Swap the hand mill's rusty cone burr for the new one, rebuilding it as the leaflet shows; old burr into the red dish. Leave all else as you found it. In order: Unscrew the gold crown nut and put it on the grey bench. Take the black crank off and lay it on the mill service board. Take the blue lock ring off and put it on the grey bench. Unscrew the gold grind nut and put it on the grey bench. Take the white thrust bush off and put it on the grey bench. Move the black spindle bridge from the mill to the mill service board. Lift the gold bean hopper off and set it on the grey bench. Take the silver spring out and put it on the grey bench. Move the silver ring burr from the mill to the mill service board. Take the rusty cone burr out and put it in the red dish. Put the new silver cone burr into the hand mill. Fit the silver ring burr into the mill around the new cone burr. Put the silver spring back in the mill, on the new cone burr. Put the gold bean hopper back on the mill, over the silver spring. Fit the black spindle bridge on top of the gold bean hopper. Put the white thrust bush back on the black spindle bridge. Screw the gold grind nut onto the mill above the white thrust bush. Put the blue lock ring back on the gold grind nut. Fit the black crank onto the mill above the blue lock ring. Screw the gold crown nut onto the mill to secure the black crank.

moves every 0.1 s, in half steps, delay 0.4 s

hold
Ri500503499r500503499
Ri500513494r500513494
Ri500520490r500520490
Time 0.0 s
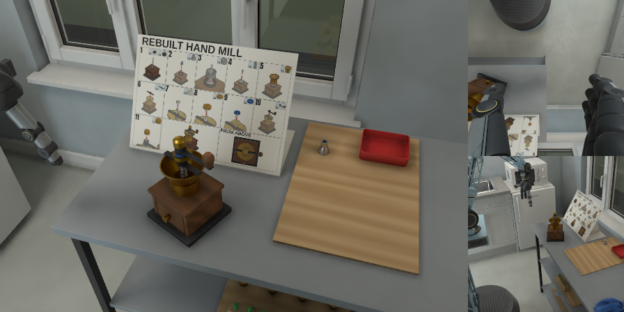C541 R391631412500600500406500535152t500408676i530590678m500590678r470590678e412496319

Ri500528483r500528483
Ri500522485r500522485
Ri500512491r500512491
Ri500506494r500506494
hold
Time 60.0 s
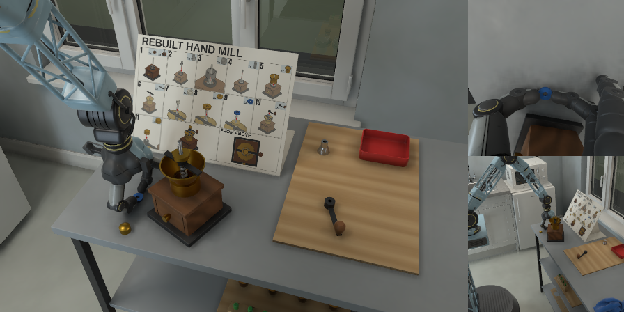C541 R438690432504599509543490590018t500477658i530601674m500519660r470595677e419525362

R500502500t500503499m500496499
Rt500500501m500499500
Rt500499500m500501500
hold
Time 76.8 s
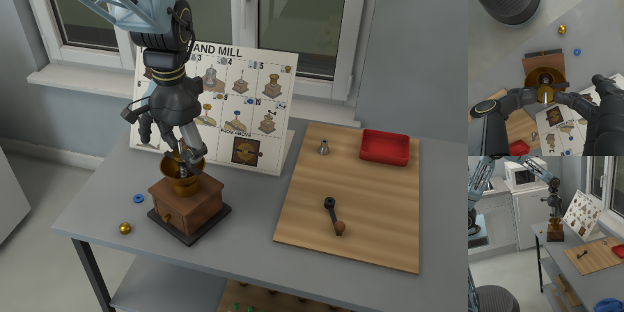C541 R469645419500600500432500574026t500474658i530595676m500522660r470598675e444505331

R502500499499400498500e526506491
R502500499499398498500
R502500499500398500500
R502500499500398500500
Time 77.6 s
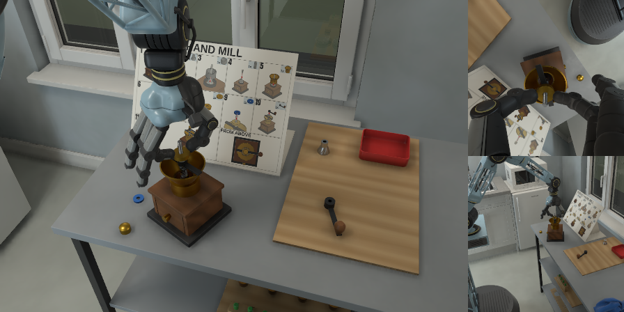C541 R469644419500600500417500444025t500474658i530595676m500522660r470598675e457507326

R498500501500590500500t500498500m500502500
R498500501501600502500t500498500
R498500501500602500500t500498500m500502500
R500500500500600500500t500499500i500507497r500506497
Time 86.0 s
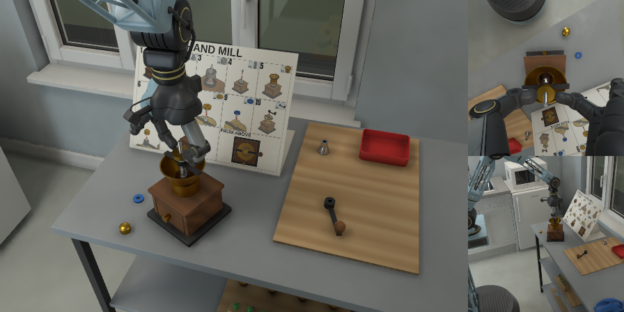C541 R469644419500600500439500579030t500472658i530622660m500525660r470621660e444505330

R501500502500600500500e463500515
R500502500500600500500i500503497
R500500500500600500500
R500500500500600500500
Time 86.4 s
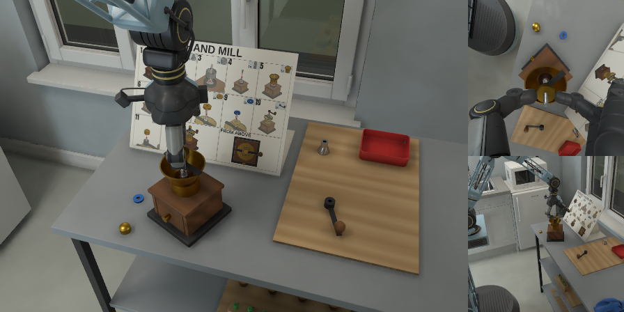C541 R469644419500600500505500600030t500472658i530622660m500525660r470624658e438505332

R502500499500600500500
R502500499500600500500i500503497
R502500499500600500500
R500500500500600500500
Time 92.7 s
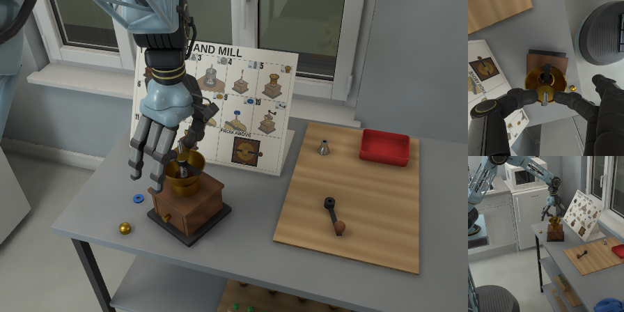C541 R469644419500600500437500422025t500474658i530595676m500522660r470594676e461508325

R499450498
R496450498500504500500
R482458500500522500500
R462472501500546500500
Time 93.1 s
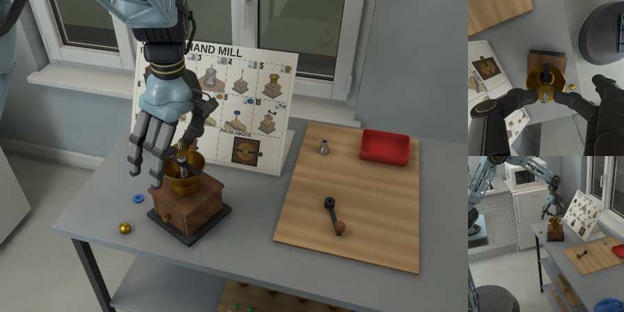C541 R469640419500600500437500422025t500474658i530595676m500522660r470594676e460507323

R437496503500566500500
R423518502498576501500
R420534501498578501500
R423540502500580500500
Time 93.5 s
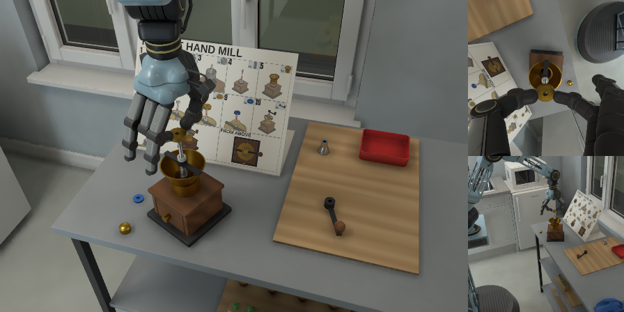C541 R468631419500600500433500426025t500474658i530595676m500522660r470594676e456504319

R426546502500580500500
R430552501501582502500
R436558501501580502500
R439560502500580500500
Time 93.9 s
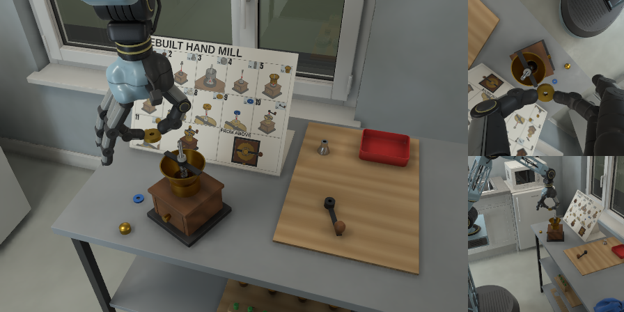C541 R454633419500600500406500467025t500474658i530595676m500522660r470594676e447502322

R440564500500582500500
R443570501500584500500
R452576501501584502500
R456578500501584502500
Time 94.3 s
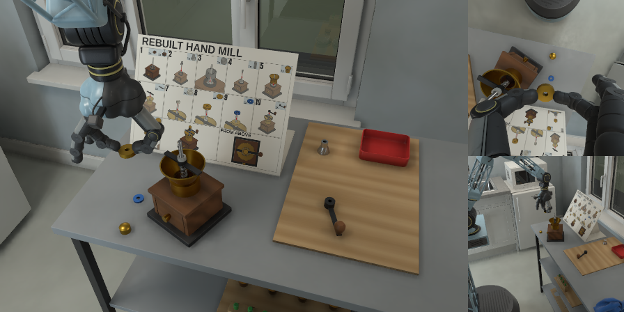C541 R441643420500600500403500523025t500474658i530595676m500522660r470594676e439503328

R463584500500584500500
R469584500500584500500
R477582501500580500500
R486576499502574499500
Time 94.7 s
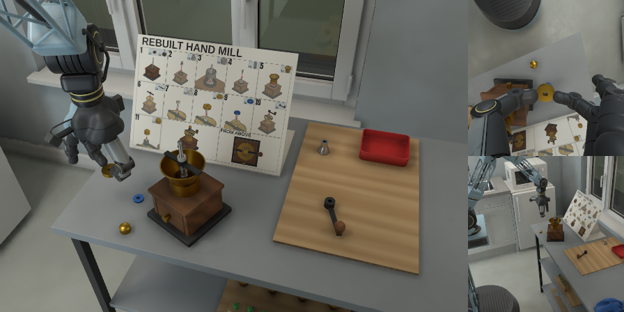C541 R429657420500600500431500573025t500474658i530595676m500522660r470594676e431507338

R492564499502560499500
R496548498503546500500
R500534500506528501500
R500528497510512499500
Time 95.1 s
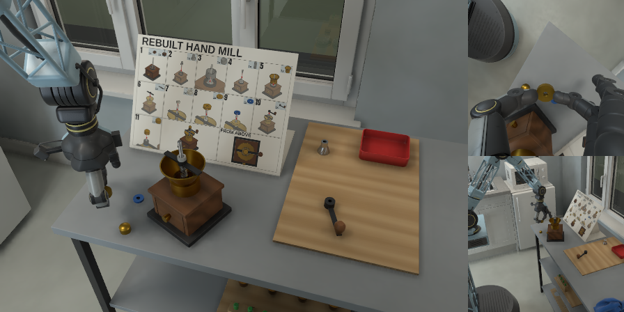C541 R423674420500600499483501599025t500474658i530595676m500522660r470594676e422514349

R497522497512502498500
R499516498509500498500
R502510499
R500510500503500500500
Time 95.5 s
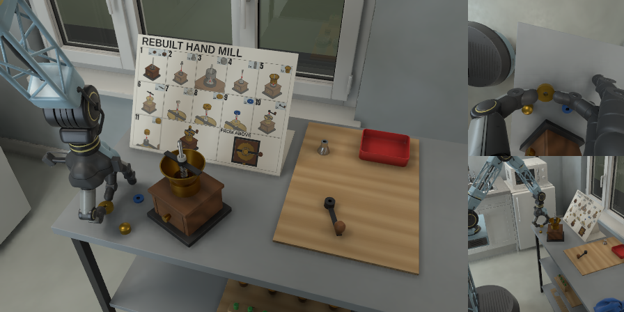C541 R422685420500600501517499598025t500474658i530595676m500522660r470594676e417519356

R500508500
hold
hold
Rt500506497
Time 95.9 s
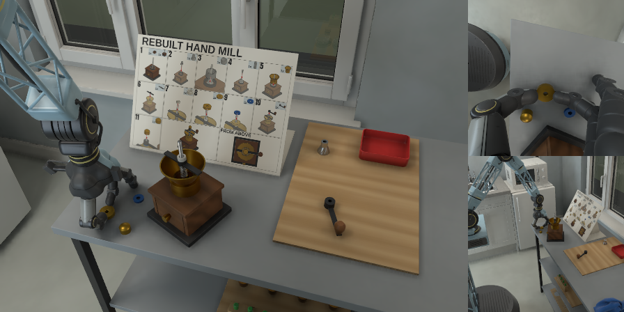C541 R422689420501600506519494598025t500474658i530595676m500522660r470594676e416520357

Rt500503499m500495498
R500502500t500499500m500500501
Rm500501500
hold
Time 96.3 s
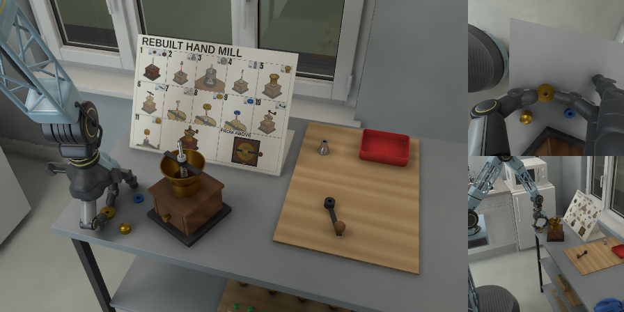C541 R422689420501600508519492598025t500474658i530595676m500523660r470595676e416520357

Rt500498500m500502499
Rt500497500i500502499m500503500r500502499
Rt500495500m500505500
Rt500496500i500503499r500503499
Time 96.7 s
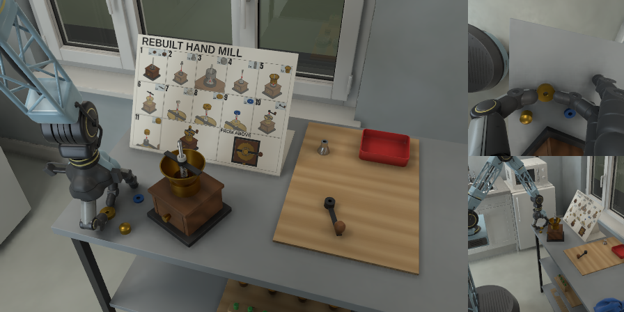C541 R422689420501600508519492598026t500474658i530595676m500523661r470595676e416520357

R500500500
R500496500496500501500
R501492502493500501500
R501486502488500502500i500499500r500499500
R501480502488500502500t500505500i500526482m500497499r500527482
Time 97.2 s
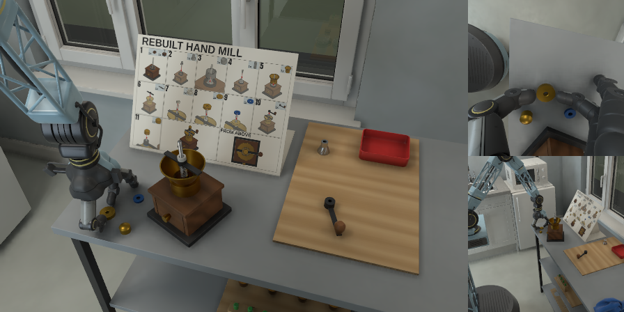C541 R422689420501600508519492598035t500470658i530598675m500528661r470597675e416520357

R503466500493504501500t500507500m500494499
R506452501497508500500t500505501
R514434498498514501500t500503500m500495500
R526422499498516501500t500502500m500496500
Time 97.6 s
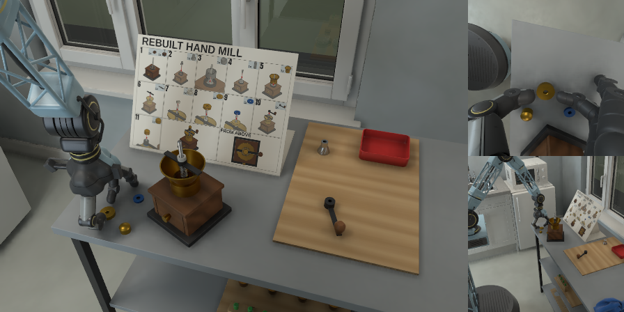C541 R422687420500600502519498598036t500469657i530598675m500528661r470598674e416520357

R541410499500518500500t500502500
R548408499500520500500t500499500m500500501
R557410499500522500500t500501499i500499501m500497499r500498501
R564414499498522501500t500501500i500501500m500499500r500500499
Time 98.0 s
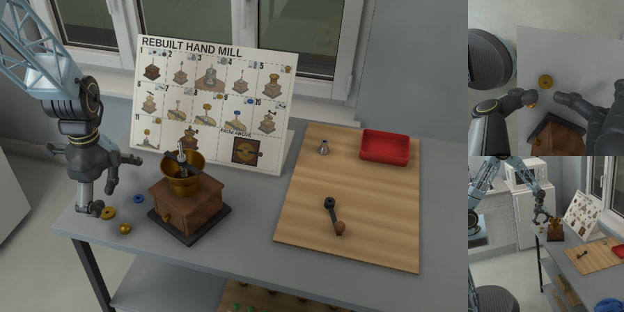C541 R423677420500600500525500597025t500475658i530624657m500522660r470624657e416516352

R570416499497520500500t500501499m500498499r500501500
R572420499499520498500t500501500m500501500
R575424500499520498500t500501500
R578428500500522500500t500502500
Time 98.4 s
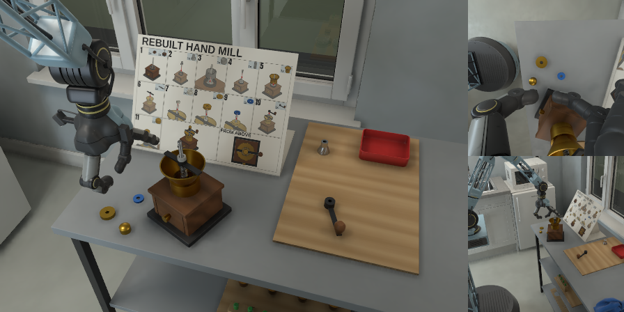C541 R434659420500600501539499592021t500475658i530624657m500520660r470623658e418508341

R582430499498522501500
R582436499498520501500t500501500
R575446500499518498500
R565462500499514498500
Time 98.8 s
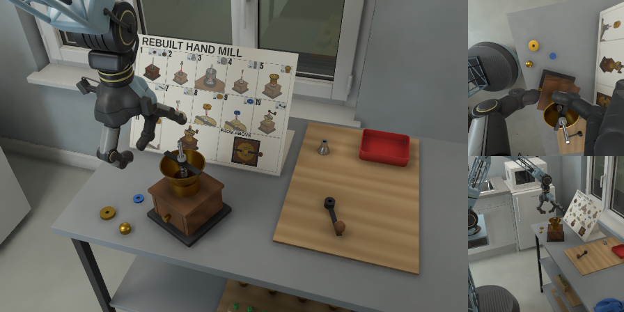C541 R448643420500600500551500586020t500476658i530625657m500520660r470625657e422503333

R547480500500510500500
R531498500500508500500
R517510499
R504514499
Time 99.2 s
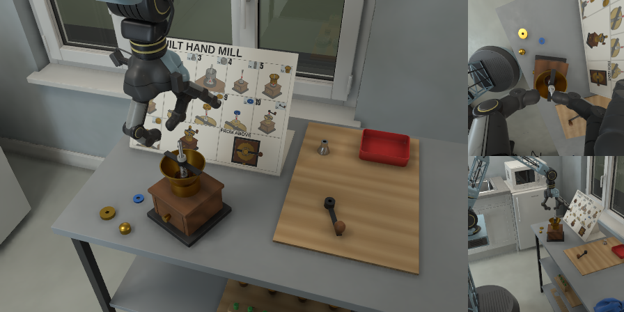C541 R464631419500600500563500578020t500477658i530625657m500520660r470625657e425501328

R500512500
R499508498
R500504500
hold
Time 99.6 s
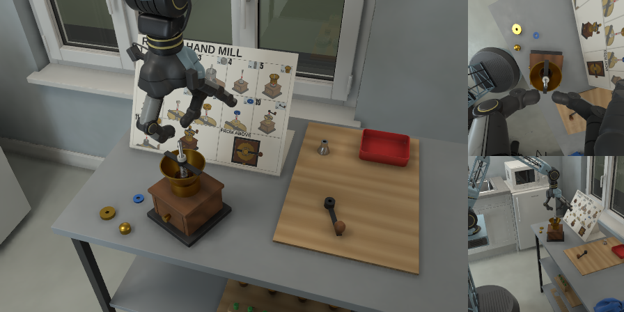C541 R470630419500600500566500575020t500477658i530625657m500520660r470625657e428501329

hold
hold
R500512500
R500528500
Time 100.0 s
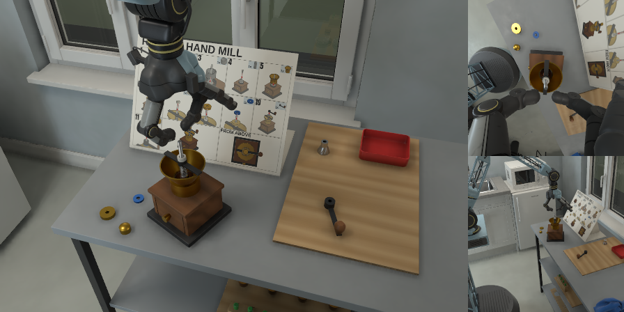C541 R469632419500600500566500575020t500477658i530625657m500520660r470625657e428502330

R500552500
R500564500
R500560500
R499544498t500501500m500499500
R499524498t500505500m500496500
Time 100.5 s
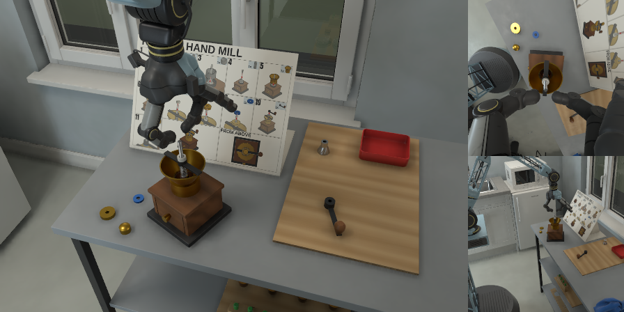C541 R469634420500600500566500575020t500477658i530625657m500520660r470625657e428502331

R500512500
Rt500501500m500499500r500499501
Rt500502499i500497503m500496498r500495504
Rt500501500i500499500m500498500r500501500
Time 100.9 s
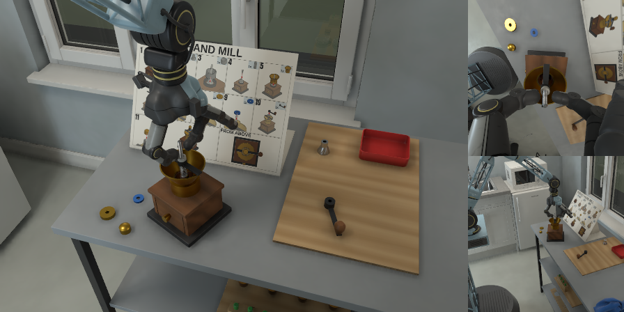C541 R469646420500600500566500575019t500478658i530625657m500520660r470625657e430506337

Rt500504500m500496501r500501499
Rt500499500i500502498m500501501
Rt500501499i500500501m500498498r500499501
Rt500502498i500496504m500494496r500494505
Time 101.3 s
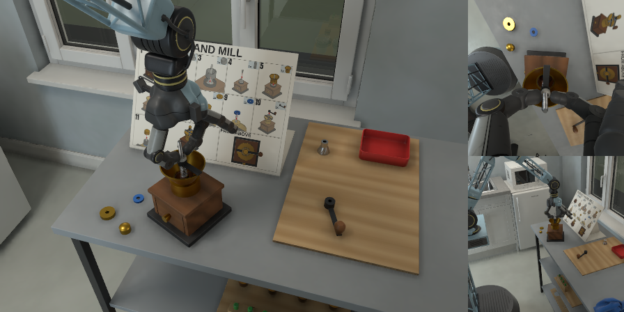C541 R469647420500600500566500575013t500481658i530625657m500517659r470623658e430506337

Rt500505498i500493506m500492497r500493506
Ri500490508r500492506
Ri500492506m500493497r500492506
Ri500495504r500492506
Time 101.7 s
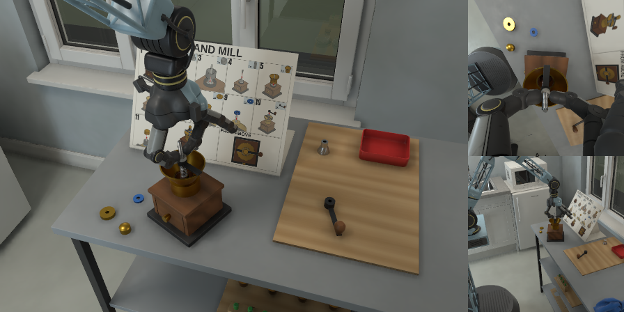C541 R469647420500600500566500575011t500482658i530625657m500516660r470624657e430506337

Rt500505497i500498502r500492505
Rr500492505
Ri500499500r500492505
Rr500492505
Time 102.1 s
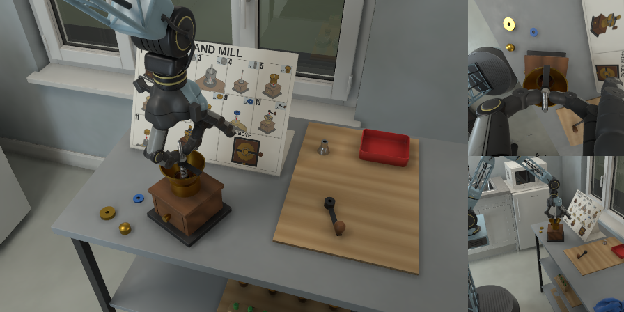C541 R469647420500600500566500575010t500482658i530611668m500515660r470615664e430506337

Rr500492504
Ri500503498r500493504
R500498500
R500496500r500496502
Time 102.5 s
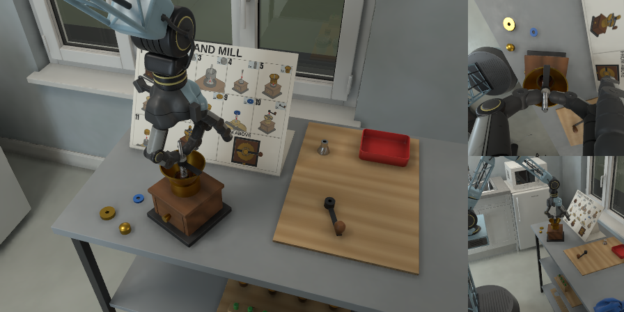C541 R469647420500600500566500575010t500482658i530607671m500515660r470606671e430506337

R500494500
R500490500
R500486500
R500472500
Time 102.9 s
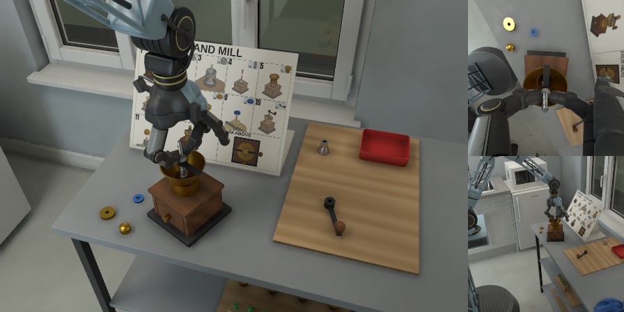C541 R469647420500600500566500575010t500482658i530603673m500515660r470598675e430506337

R502454499
R502440499
R500436497
R484454506
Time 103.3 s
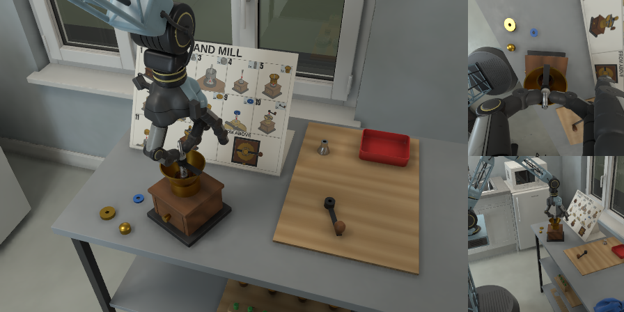C541 R469645420500600500566500575010t500482658i530604673m500515660r470595677e429506336

R459482516e476498499
R431518524
R418548530
R413566531
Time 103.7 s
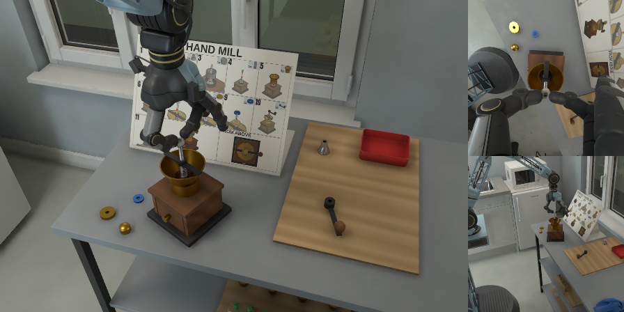C541 R469635419500600500566500575010t500482658i530604673m500515660r470595677e428502331

R416574531
R417576528
R421576527
R424580527
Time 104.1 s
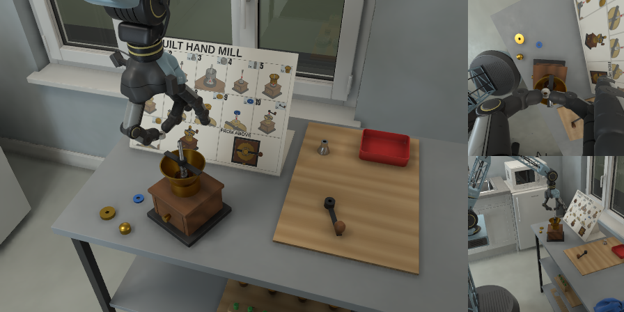C541 R458636424500600500566500575010t500482658i530604673m500515660r470595677e423503333

R424582527
R425584526
R430586525
R437586521
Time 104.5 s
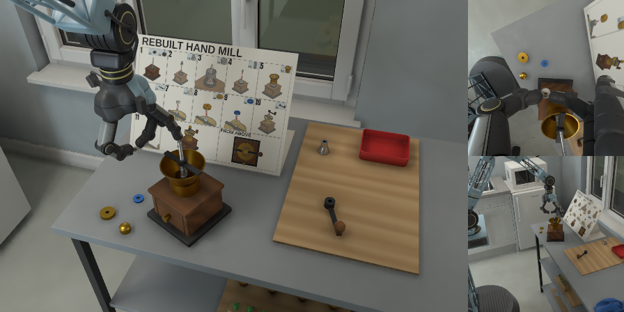C541 R442651429500600500566500575010t500482658i530604673m500515660r470595677e418509343

R447584518
R461572512
R478558508
R490542503504500499500
